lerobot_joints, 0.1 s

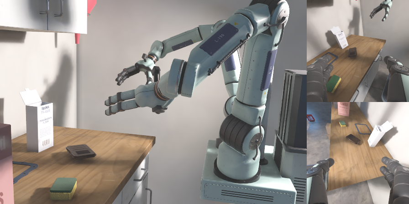R joints -3 7 -13 103 17 68 -37, 582 -204 1174, 34 69 -65, 94 -28 19, 135, tips 0 -80 177, 15 78 179, -15 78 179. L joints 48 -12 -6 122 22 93 -69, 402 380 1177, 60 -66 -45, -77 -62 -11, 151, tips 0 87 178, 15 -86 179, -15 -86 179. Torso joints 482. Camera 144 1338 1380, 20 -96 -18, -98 -21 4
{"right_j1.pos": -2.6, "right_j2.pos": 7.4, "right_j3.pos": -13.1, "right_j4.pos": 103.2, "right_j5.pos": 17.4, "right_j6.pos": 68.3, "right_j7.pos": -37.4, "right_grip.pos": 89, "right_thumb_x.pos": 0.0, "right_thumb_y.pos": -80.0, "right_thumb_z.pos": 177.1, "right_index_x.pos": 15.2, "right_index_y.pos": 78.0, "right_index_z.pos": 178.6, "right_middle_x.pos": -15.2, "right_middle_y.pos": 78.0, "right_middle_z.pos": 178.7, "left_j1.pos": 47.8, "left_j2.pos": -11.7, "left_j3.pos": -5.7, "left_j4.pos": 121.7, "left_j5.pos": 22.1, "left_j6.pos": 93.1, "left_j7.pos": -68.8, "left_grip.pos": 99, "left_thumb_x.pos": 0.0, "left_thumb_y.pos": 87.4, "left_thumb_z.pos": 177.7, "left_index_x.pos": 15.2, "left_index_y.pos": -86.2, "left_index_z.pos": 178.8, "left_middle_x.pos": -15.2, "left_middle_y.pos": -86.2, "left_middle_z.pos": 178.8, "t1.pos": 482.2}

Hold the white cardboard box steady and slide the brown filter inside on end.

{"right_j1.pos": -6.5, "right_j2.pos": 5.4, "right_j3.pos": -10.9, "right_j4.pos": 109.4, "right_j5.pos": 19.1, "right_j6.pos": 55.9, "right_j7.pos": -33.7, "right_grip.pos": 79, "right_thumb_x.pos": 0.0, "right_thumb_y.pos": -73.1, "right_thumb_z.pos": 176.1, "right_index_x.pos": 15.2, "right_index_y.pos": 68.0, "right_index_z.pos": 177.6, "right_middle_x.pos": -15.2, "right_middle_y.pos": 68.0, "right_middle_z.pos": 177.6, "left_j1.pos": 46.4, "left_j2.pos": -11.2, "left_j3.pos": 0.7, "left_j4.pos": 125.0, "left_j5.pos": 32.5, "left_j6.pos": 79.3, "left_j7.pos": -60.2, "left_grip.pos": 97, "left_thumb_x.pos": 0.0, "left_thumb_y.pos": 85.8, "left_thumb_z.pos": 178.3, "left_index_x.pos": 15.2, "left_index_y.pos": -86.0, "left_index_z.pos": 178.8, "left_middle_x.pos": -15.2, "left_middle_y.pos": -86.0, "left_middle_z.pos": 178.8, "t1.pos": 482.2}
